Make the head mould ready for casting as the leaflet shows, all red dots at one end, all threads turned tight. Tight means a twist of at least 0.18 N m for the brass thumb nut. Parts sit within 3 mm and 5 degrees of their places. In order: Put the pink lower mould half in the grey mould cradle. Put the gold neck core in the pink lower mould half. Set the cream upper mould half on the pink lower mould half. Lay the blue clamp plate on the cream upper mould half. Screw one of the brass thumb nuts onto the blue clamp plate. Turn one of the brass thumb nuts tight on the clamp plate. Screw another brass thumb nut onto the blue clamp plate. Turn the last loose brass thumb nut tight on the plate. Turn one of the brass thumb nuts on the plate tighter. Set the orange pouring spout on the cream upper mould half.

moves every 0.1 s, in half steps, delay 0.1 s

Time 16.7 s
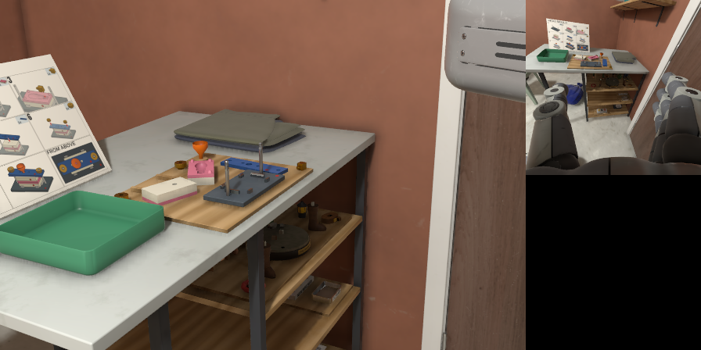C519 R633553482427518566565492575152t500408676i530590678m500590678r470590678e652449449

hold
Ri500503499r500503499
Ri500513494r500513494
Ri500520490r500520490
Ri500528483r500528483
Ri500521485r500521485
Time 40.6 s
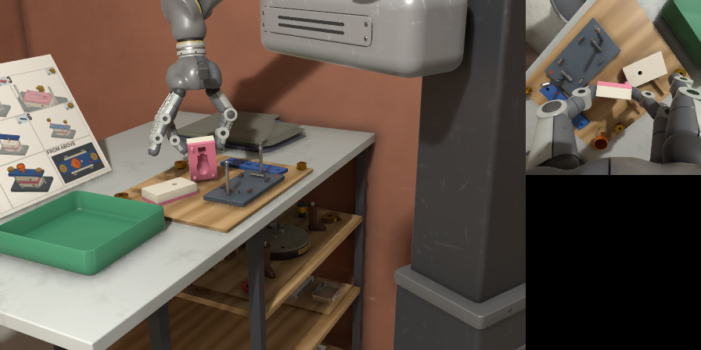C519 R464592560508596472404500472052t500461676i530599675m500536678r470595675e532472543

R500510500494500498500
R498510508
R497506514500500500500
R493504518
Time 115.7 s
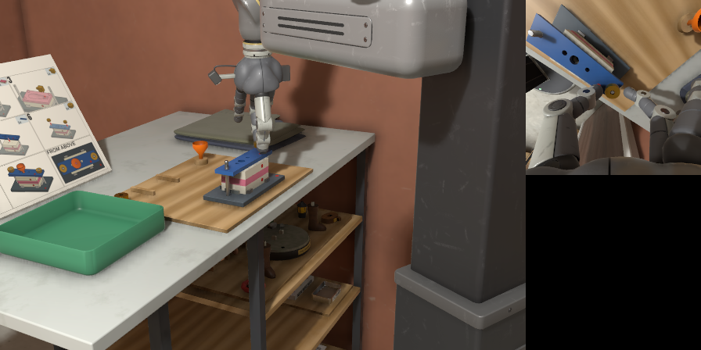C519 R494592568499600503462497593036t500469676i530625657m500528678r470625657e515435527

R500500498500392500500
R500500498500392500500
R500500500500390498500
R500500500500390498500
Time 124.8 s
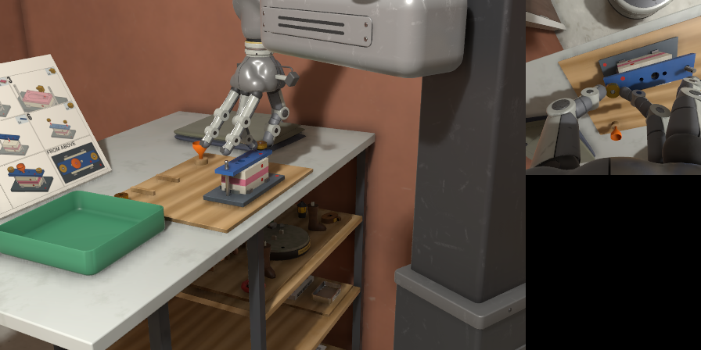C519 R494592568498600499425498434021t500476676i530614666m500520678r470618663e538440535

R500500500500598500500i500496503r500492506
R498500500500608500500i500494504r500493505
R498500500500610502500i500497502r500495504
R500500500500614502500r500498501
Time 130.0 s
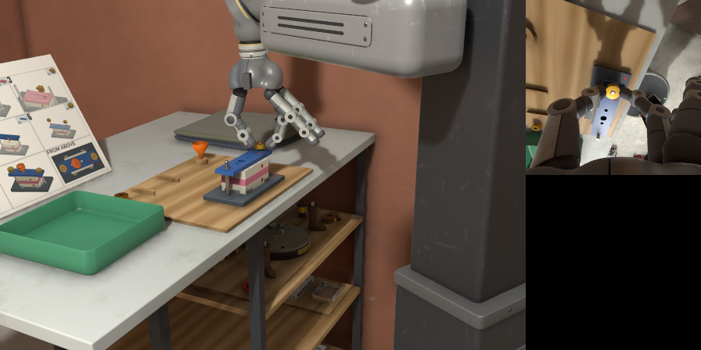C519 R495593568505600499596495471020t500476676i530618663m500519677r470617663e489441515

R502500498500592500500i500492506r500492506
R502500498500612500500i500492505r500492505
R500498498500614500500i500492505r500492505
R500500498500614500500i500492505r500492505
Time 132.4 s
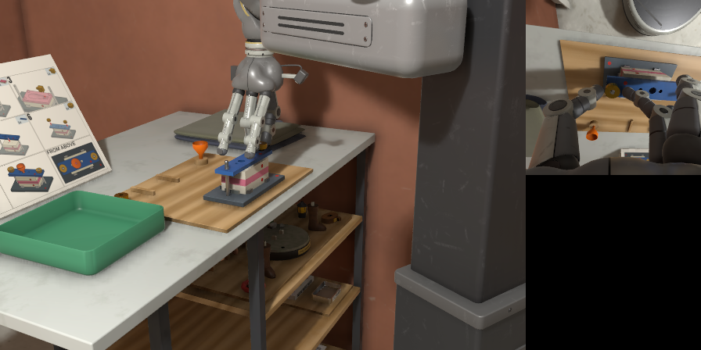C519 R494592568498600496460495409034t500470676i530613666m500527678r470615665e473452506

R492476496500474500500i500511491r500509493
R482474493500456500500m500501500r500506495
R465486486500438500500
R453500481500426500500i500502498e504480492
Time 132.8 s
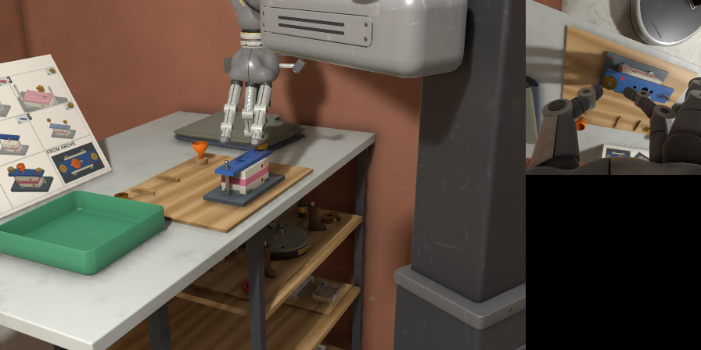C519 R490588566499600496490496401035t500470676i530624658m500528678r470623659e474446504

R445508479500420500500r500503497
R445508479500418500500t500499500
R443508479500418500500
R445508479500418500500
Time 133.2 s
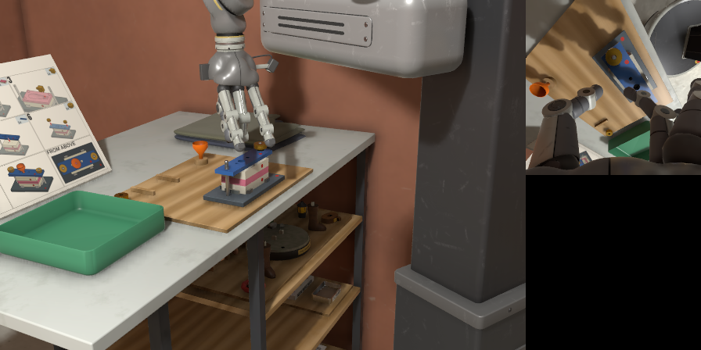C519 R478589561502600496551496414036t500469676i530624657m500528678r470622659e474444502

R445510479500418500500
R445510477500418500500
R445508477500416502500
R445508477500418502500
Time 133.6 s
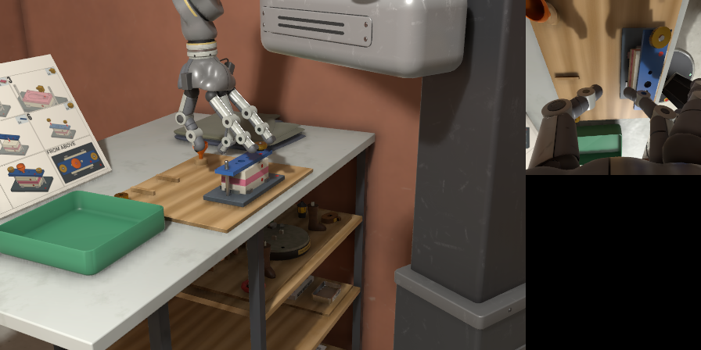C519 R466592557504600498592496462036t500469676i530624657m500528678r470622659e473443500

R445508479500418500500
R445510479500418500500m500501500
R445510477500418502500
R447508477500418502500
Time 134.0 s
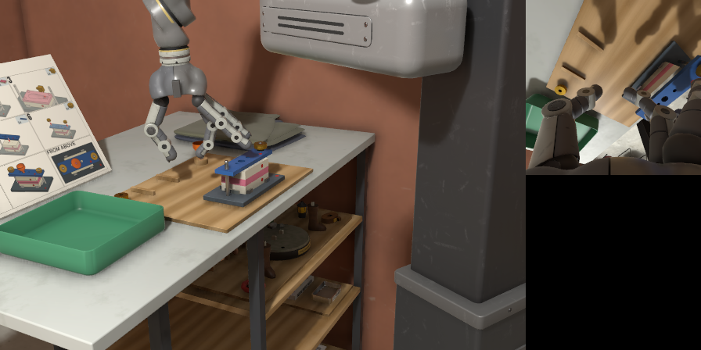C519 R454594552504600501597496525037t500469676i530624657m500529678r470622659e472443499

R445506479500418502500
R445508479500418500500
R447510479500418500500
R447510479498418500500t500499500m500501500e505510514
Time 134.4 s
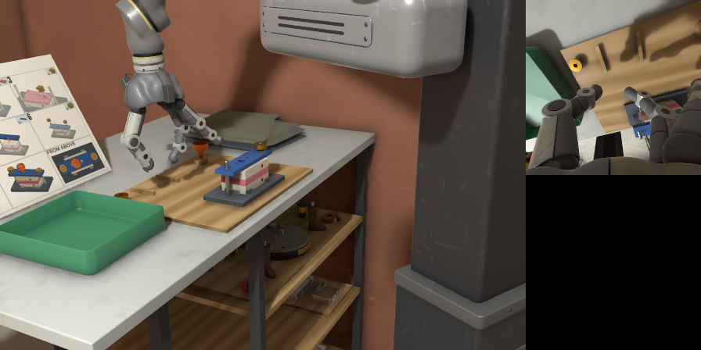C519 R441596547503600503563496578037t500469676i530624657m500529678r470622659e471445499

R447510479498418500500
R447508479500418502500
R449508479500424502500
R455510483500434502500
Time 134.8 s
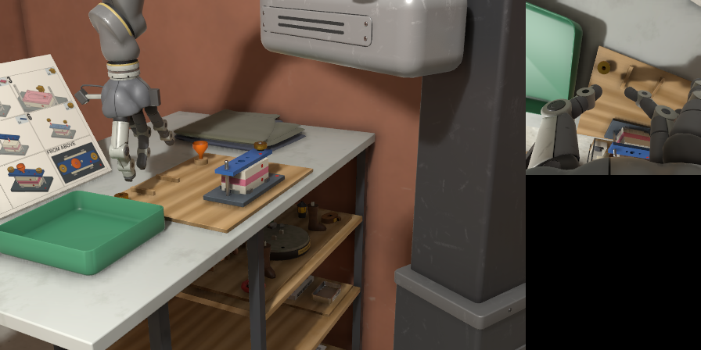C519 R430598542501600504505496600039t500468676i530624657m500530678r470622659e472448501

R469518488498452500500
R482522493498470500500
R492522496500486502500
R498520498
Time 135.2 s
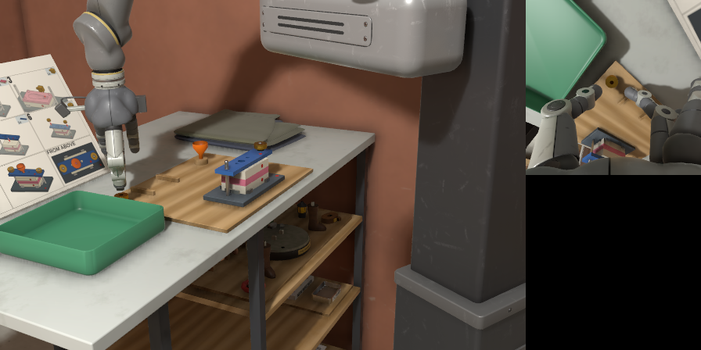C519 R425602541500600503479497598039t500468676i530624657m500530678r470622659e471453503

R500510500500500500500
hold
R500500500
hold
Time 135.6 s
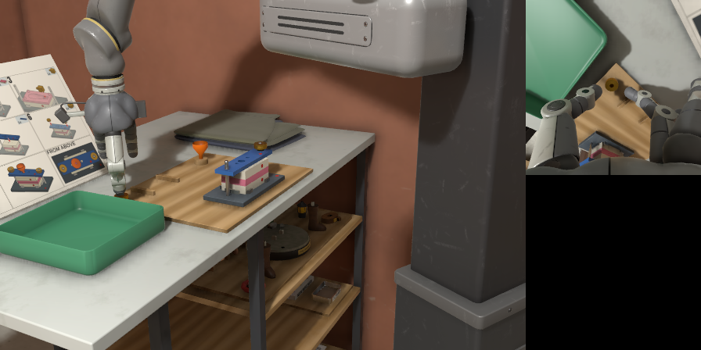C519 R425603540500600503479497598039t500468676i530624657m500530678r470622659e470454503

R502500500
hold
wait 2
R500514500
R500528500
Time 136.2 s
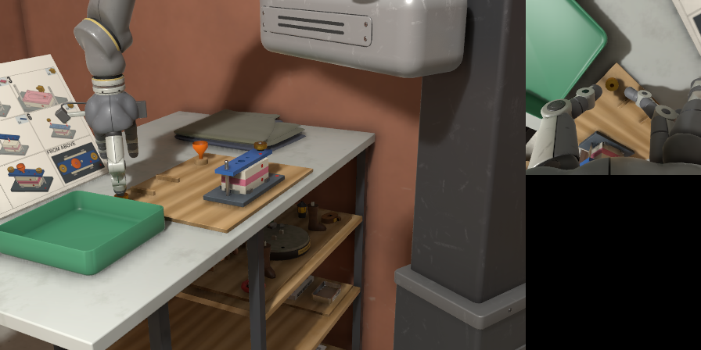C519 R425604540500600503479497598039t500468676i530624657m500530678r470622659e470455503

R500534500
R500526502
R502516500
hold
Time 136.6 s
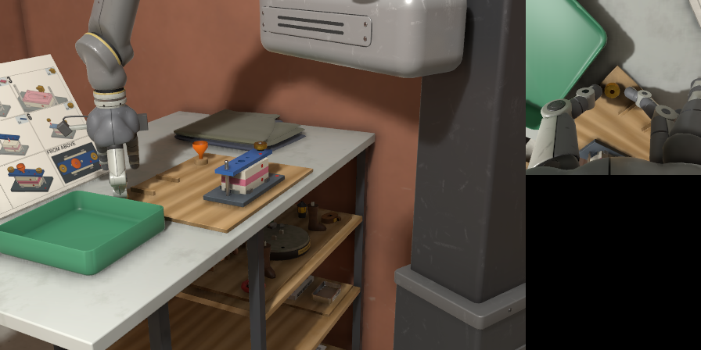C519 R425610541500600503479497598039t500468676i530624657m500530678r470622659e469459504

hold
Rt500504500m500496500r500502498
Rt500505500m500495500
hold
Rt500505500m500495500r500503497
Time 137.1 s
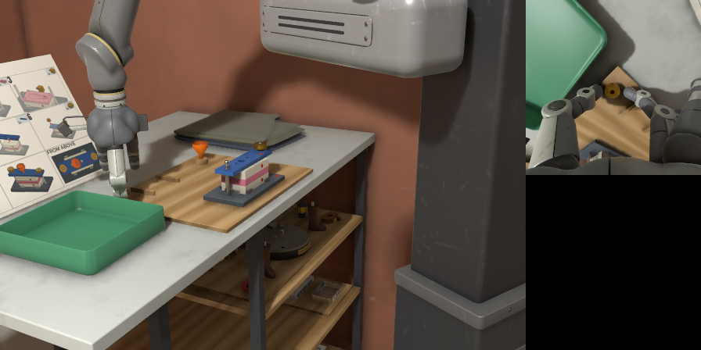C519 R425610540500600503479497598033t500471676i530624657m500527678r470621660e469460504

Rt500505500m500495500
Rt500505500m500495500
Rt500505500m500495500
Rt500501500m500499500
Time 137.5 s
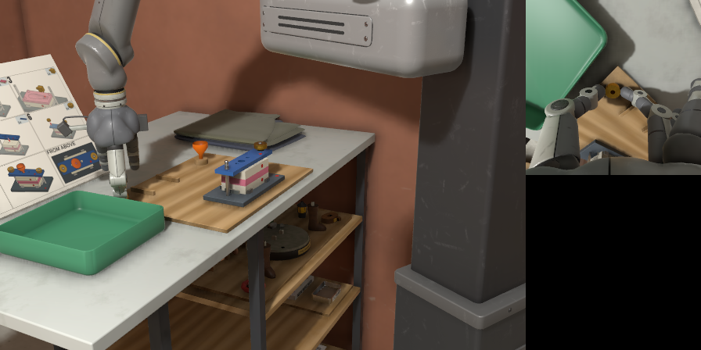C519 R425610540500600503479497598025t500474676i530624657m500522678r470621660e469459504

Rt500507498i500497503m500489496r500502498
Rt500514495i500493506m500478491r500498501
Rt500519492i500493506m500472487r500495504
Ri500492506m500474488r500494505
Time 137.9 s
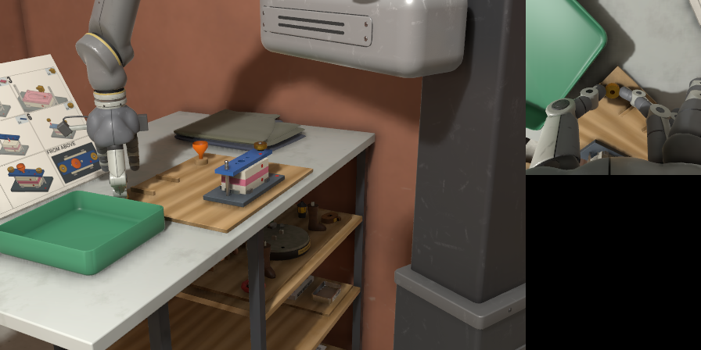C519 R425610540500600503479497598021t500475676i530620661m500519677r470617664e469460504

Rt500520493i500492506m500473488r500495504
Rt500519493i500492506r500496503
Ri500492505
R500500500i500492505r500498501
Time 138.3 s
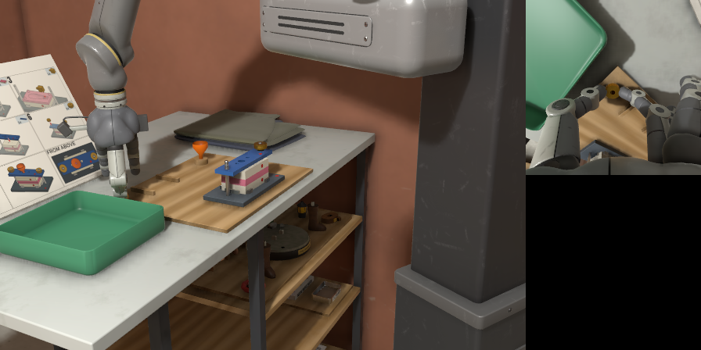C519 R425610540500600503479497598020t500476675i530611668m500519677r470610669e469460504

R500492500i500492505r500498501
R500480500500496500500i500492505
R504468500500482500500r500497502
R512462499500468500500r500496503
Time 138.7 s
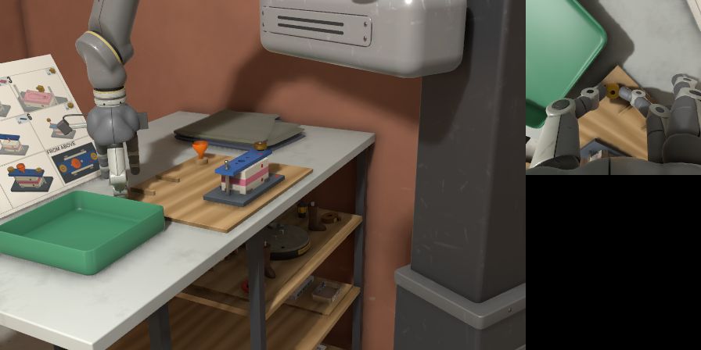C519 R425607540500600503476497597020t500476675i530601674m500519677r470608670e471456504

R526468498500450500500
R540474498500436500500r500499500
R550478499500426500500r500503498
R552478497498420500500
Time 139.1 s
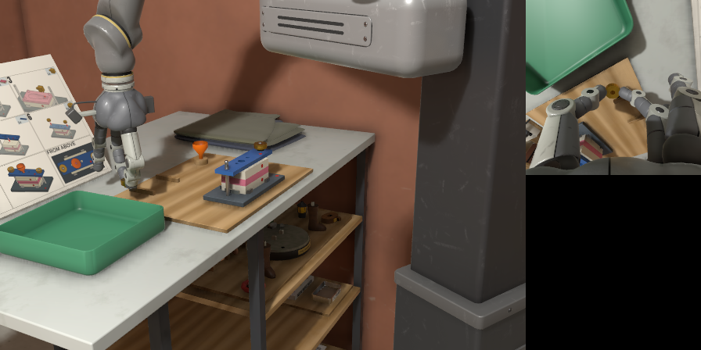C519 R432601540498600503439497579020t500476675i530599675m500519677r470603673e478447509

R552480497498418498500
R552480499500420498500
R554480497500420500500
R554480497500418500500
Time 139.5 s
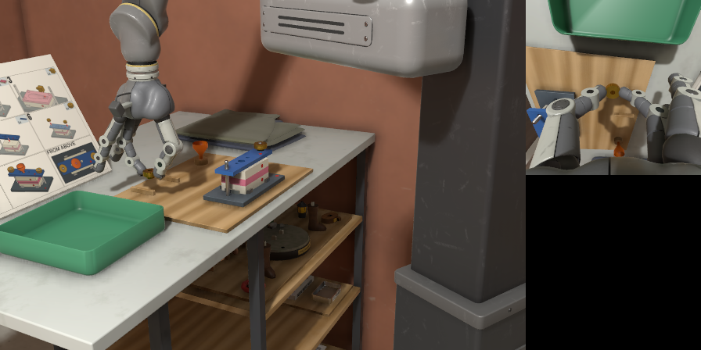C519 R443596540497600502404497528020t500476675i530599675m500519677r470606672e490441516

R554480497500420498500
R552480497500420498500
R552480497498418500500
R554480497498420500500
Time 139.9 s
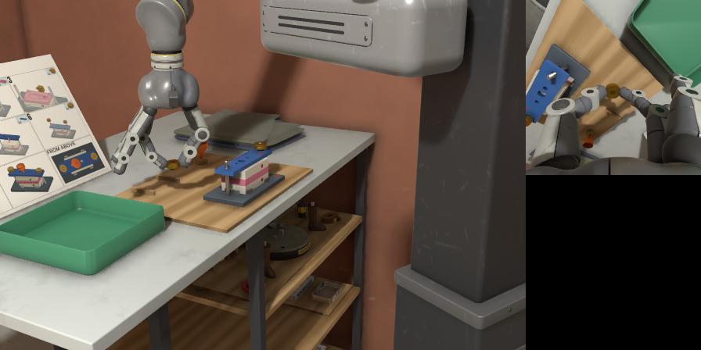C519 R455592539497600500406497466020t500476675i530599675m500519677r470606672e503436522

R554480499500420498500
R552480497500418498500
R552480497500418500500
R552480497500420500500
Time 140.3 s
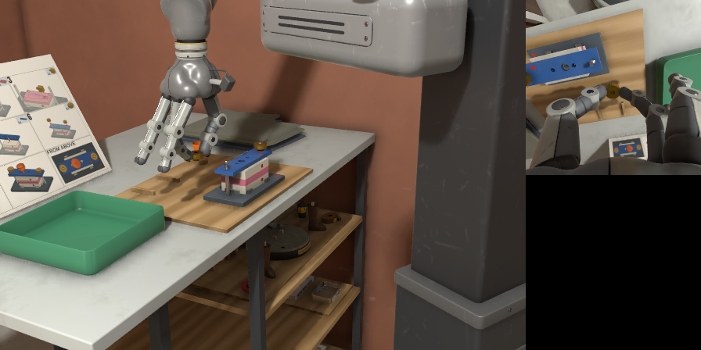C519 R466587538498600498444497417020t500476675i530599675m500519677r470606672e516432525

R548482497500428500500
R542486498500436500500
R530496498500452498500
R520504499500468498500
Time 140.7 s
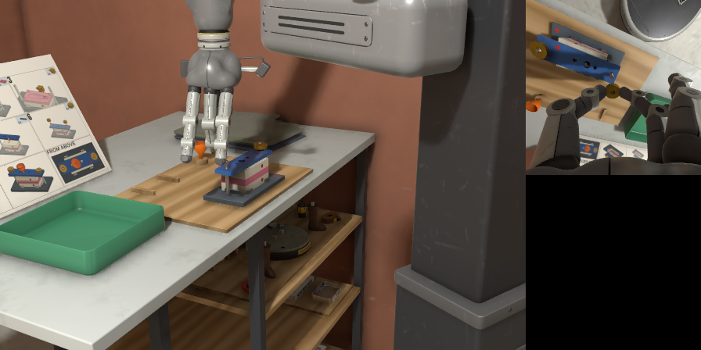C519 R476584538499600498494498400020t500476675i530599675m500519677r470606672e525429527

R510512499498484500500
R502516500
hold
R500504498
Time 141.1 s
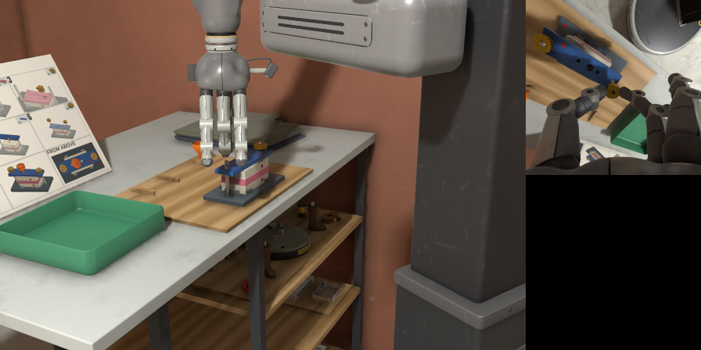C519 R478587538499600497504497400020t500476675i530599675m500519677r470606672e526431528

hold
hold
hold
R500506500502500500500
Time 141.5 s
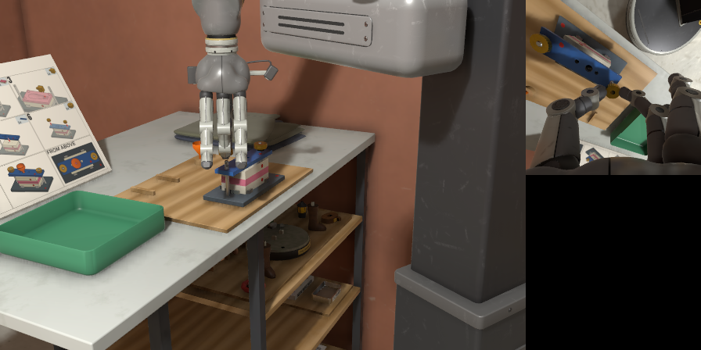C519 R478587537499600497504497400020t500476675i530599675m500519677r470606672e526431528

R500514500
R500518500
R500518502
R500518500
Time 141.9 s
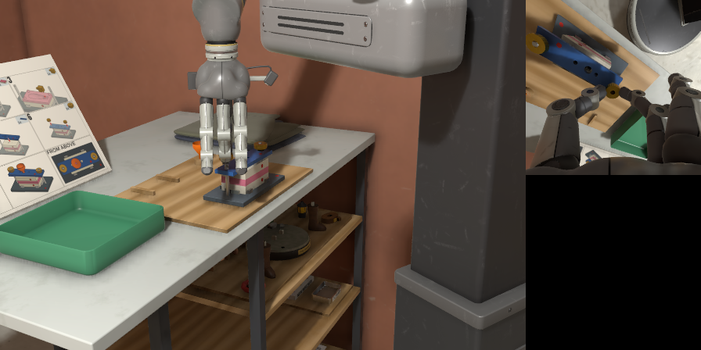C519 R478590538499600498504498400020t500476675i530599675m500519677r470606672e523434529

R500516498
hold
R500502498
hold
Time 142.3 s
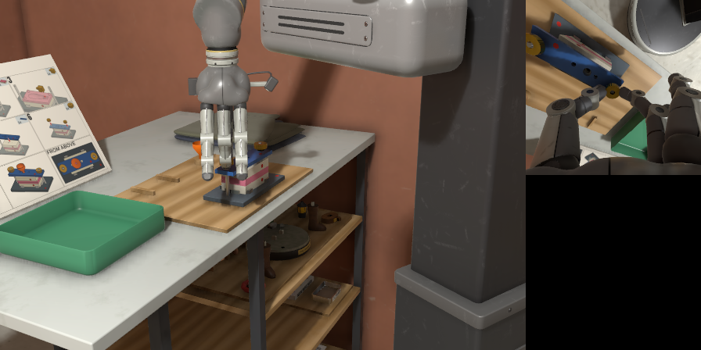C519 R478592538499600498504498400020t500476675i530599675m500519677r470606672e522435529

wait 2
R500502498500544500500e492498496
R500502498500588500500
R500504498500604500500
R500504498500608500500
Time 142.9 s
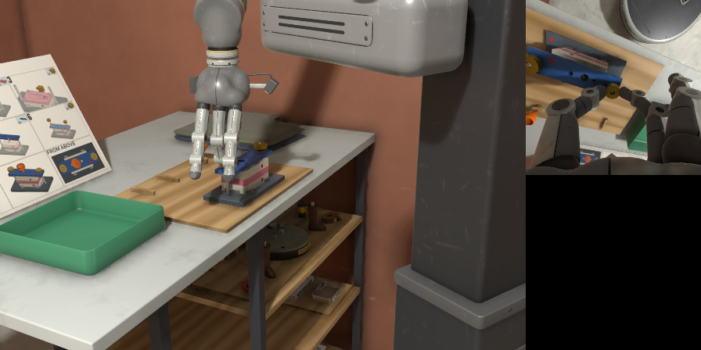C519 R478592538498600498463498407020t500476675i530599675m500519677r470606672e518433527

R502502498500610500500
R502502498500614500500
R502504498500616500500
R502502498500614500500
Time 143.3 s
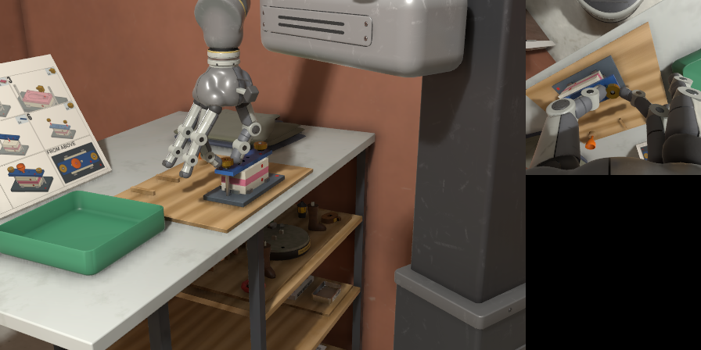C519 R478592538497600501406498466020t500476675i530599675m500519677r470606672e509430521

R502502498498614500500
R502504498498614500500
R502504498500614500500
R502502496500616500500
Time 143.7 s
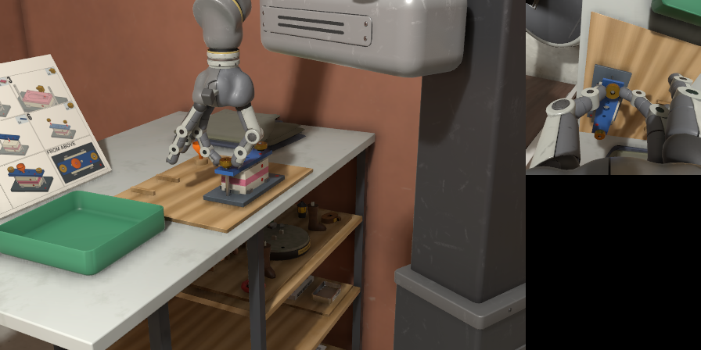C519 R478592538498600502413497549020t500476675i530599675m500519677r470606672e501429516

R502502496500616500500
R502504496500614500500
R502504496500614500500
R502504496500614500500
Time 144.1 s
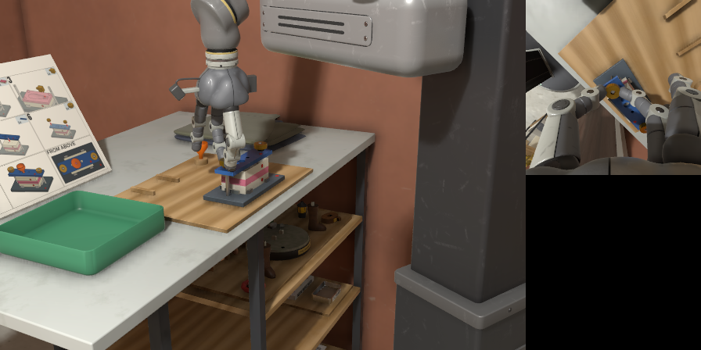C519 R478592538500600503482497598020t500477675i530599675m500520677r470606672e494429511

R502504496498614500500
R502504496498614500500
R502504496500614500500
R502502496500616500500
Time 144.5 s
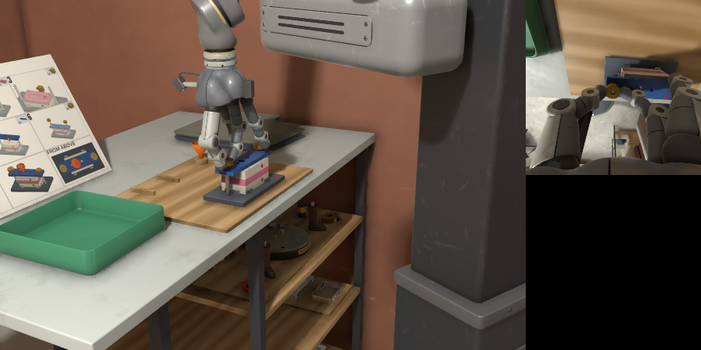C519 R479592538502600502563497578020t500477675i530599675m500520677r470606672e487430505

R500504496500616500500
R500504496500614500500
R500502496500578500500
R500504496500532500500
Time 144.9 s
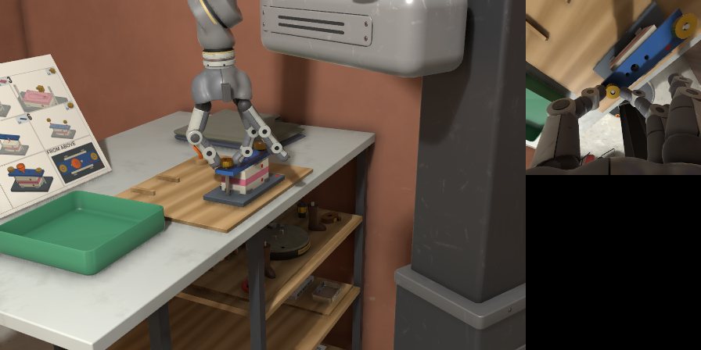C519 R478592538503600500600497506020t500477675i530599675m500519677r470606672e479432499

R500504496500508502500
hold
hold
Rt500516494m500475489
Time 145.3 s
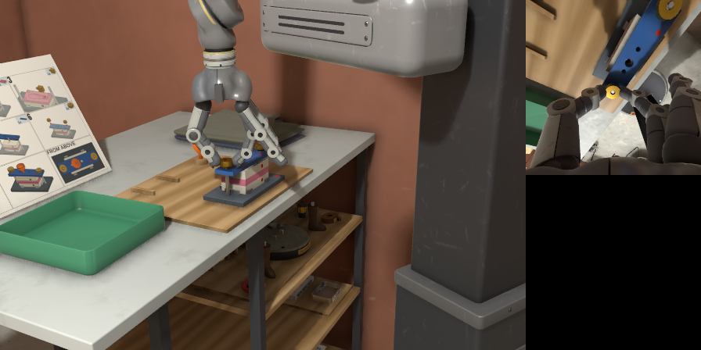C519 R478592538502600501600498498020t500477675i530599675m500520677r470606672e480432499

R500502496498498500500t500507498m500488496r500501499
Rt500499500m500500501r500501500
R500502496500494500500t500498500m500501500r500501500
R500502498500454500500t500497500m500502500
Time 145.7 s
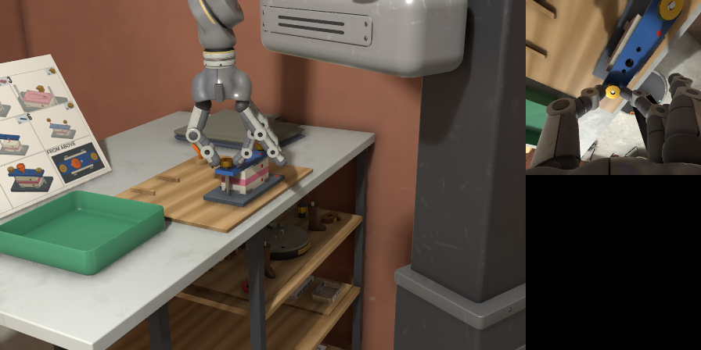C519 R478592538502600500600498501023t500475675i530599675m500521678r470605672e480432499

R500502500500408500500t500496500m500503500
R500500502500388500500t500495500i500509494m500506500r500507495
R500498502500386500500t500497500i500514491m500507500
R498498500500388500500t500498500i500516490m500505500r500513490
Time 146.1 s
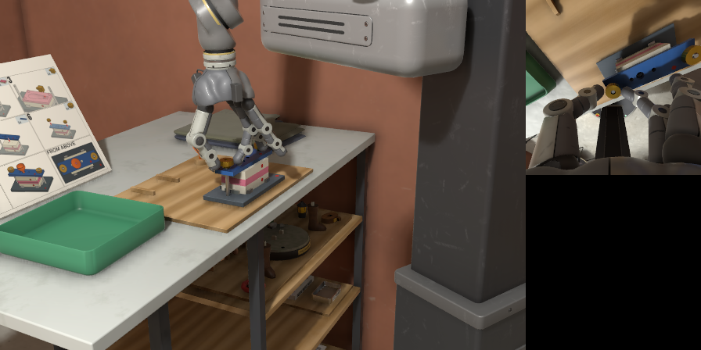C519 R478593538502600502571497571033t500470675i530606671m500527678r470609670e487430505

R498500500500388498500i500516489m500502500r500510493
R500500500500388498500i500511491
R500500500500388500500i500507494
R502500500500386500500i500505496r500507494
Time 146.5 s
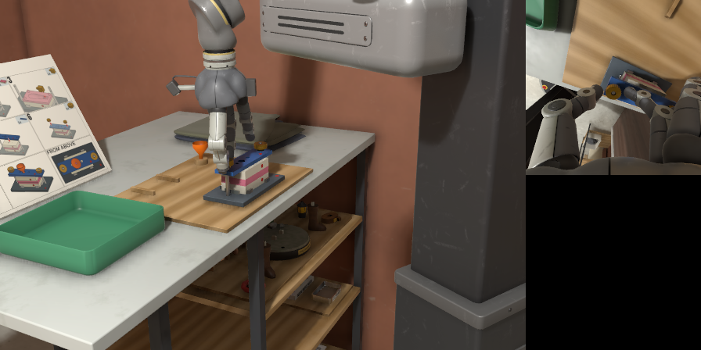C519 R478592538500600503491497600036t500470676i530620661m500529678r470617663e493429510

R502500500500386500500r500507494
R500500500498388500500
R500500500498388498500i500503497r500503497
R500500500500388500500
